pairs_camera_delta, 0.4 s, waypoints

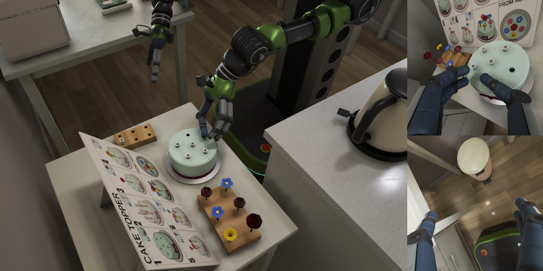R -170 -222 1103, -24 83 51, -17 -55 82, 126, tips 0 -75 146, 12 74 147, -12 74 147. L 15 -7 826, -23 97 -7, -66 -10 74, 17, tips 0 17 144, 12 -17 146, -12 -18 147. Base. Camera 730, 0 -64 -77

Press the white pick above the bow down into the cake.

R: position x=+0 y=+0 z=+0 index index_x=+0 index_y=+0 index_z=+0 middle middle_x=+0 middle_y=+0 middle_z=+0 | L: position x=+0 y=-9 z=-10 rotation rx=+0.3 ry=+0.5 rz=-0.5 grip=+10 thumb thumb_x=+0 thumb_y=+10 thumb_z=+3 index index_x=+0 index_y=+1 index_z=+0 middle middle_x=+0 middle_y=+0 middle_z=+0 | base forward=+0 left=+0 turn_left=+0.0
